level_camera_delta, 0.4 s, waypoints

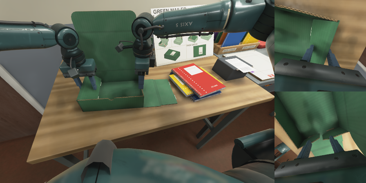R 17 319 374, -1 100 1, 5 -1 100, 61. L -210 341 356, 3 100 1, -100 3 -9, 43. Base. Head -14 46. Camera 397, 0 72 69, 100 0 0

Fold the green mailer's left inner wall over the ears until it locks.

R501509502499499500502 L489540500499501504457 B500500500 E501499
